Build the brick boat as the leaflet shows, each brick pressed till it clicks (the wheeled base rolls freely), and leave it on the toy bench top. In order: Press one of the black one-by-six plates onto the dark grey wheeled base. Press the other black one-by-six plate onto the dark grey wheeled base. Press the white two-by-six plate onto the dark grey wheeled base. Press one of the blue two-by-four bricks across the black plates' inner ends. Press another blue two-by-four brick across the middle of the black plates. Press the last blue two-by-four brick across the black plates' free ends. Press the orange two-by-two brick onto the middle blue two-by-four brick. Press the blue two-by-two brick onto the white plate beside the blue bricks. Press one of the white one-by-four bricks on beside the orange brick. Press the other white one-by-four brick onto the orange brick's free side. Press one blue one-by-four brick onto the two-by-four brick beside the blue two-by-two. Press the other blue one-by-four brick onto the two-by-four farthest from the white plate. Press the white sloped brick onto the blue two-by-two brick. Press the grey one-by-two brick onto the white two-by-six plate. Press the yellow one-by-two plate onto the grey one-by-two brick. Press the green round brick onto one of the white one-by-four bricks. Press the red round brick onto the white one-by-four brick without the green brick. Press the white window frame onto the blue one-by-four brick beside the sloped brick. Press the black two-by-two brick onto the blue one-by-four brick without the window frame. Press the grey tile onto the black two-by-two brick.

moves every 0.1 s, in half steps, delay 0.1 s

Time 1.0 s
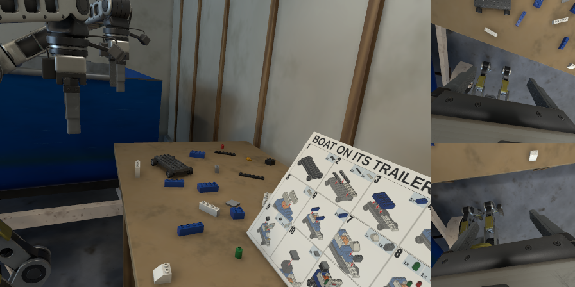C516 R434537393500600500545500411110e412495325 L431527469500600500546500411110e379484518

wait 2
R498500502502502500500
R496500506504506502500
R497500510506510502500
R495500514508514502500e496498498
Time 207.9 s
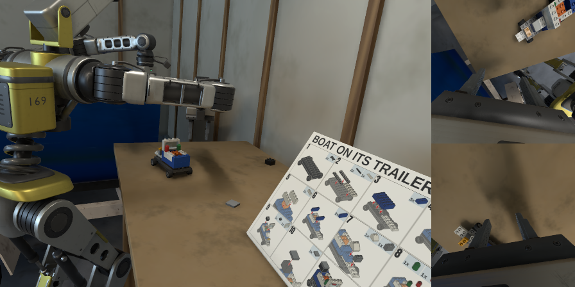C516 R492580548500600506600500505054e506527472 L432545551500600500479500402076e362501564

R613512518524538499500
R619514517526540497500
R619514515526540495500
R621514515526540493500e503506484
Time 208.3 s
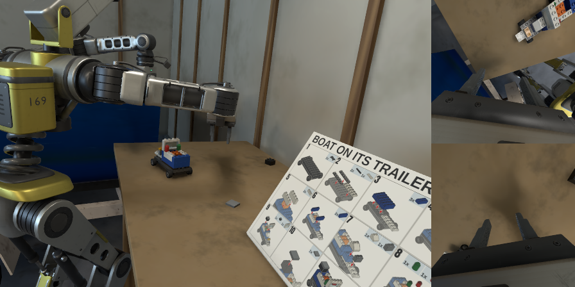C516 R514583551504598521598500480054e507529467 L432546551500600500479500402076e362501564

R623516515525540491500e502502496
R623516515525540489500e498510506
R621516515523540485500
R615516513521538485500
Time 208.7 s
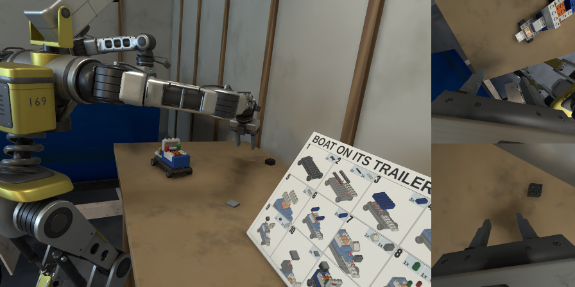C516 R541586553519591536587501451054e508531466 L432546551500600500479500402076e362501564

R597516510517532487500
R579514507513526487500
R552512507510518491500
R530508506506512494500
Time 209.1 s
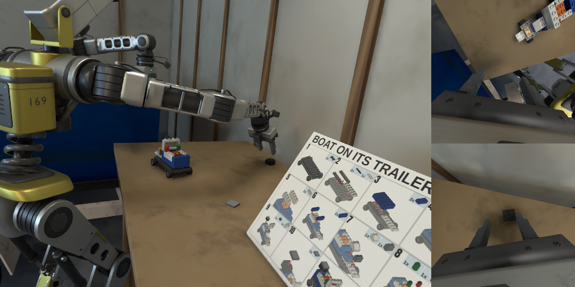C516 R565590555539583540571500430054e504535474 L432546551500600500479500402076e362501564

R516506505
R508504504502502498500
R502502502
hold
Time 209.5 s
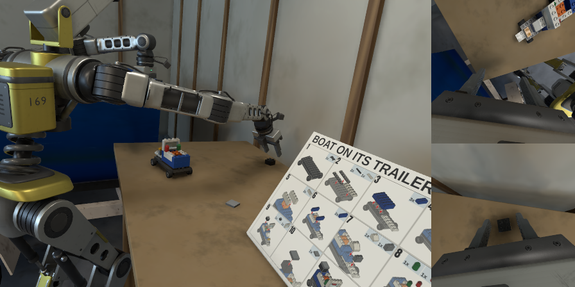C516 R568591556542581540569500427054e503535476 L432546551500600500479500402076e362501564

hold
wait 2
R498514502
R496530504
R496536502
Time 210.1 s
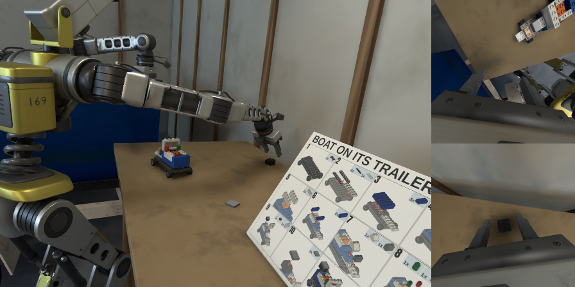C516 R568593556542581540569500427054e503537477 L432545551500600500479500402076e362501564

R498534502498500500500
R500526500
R500516500
hold
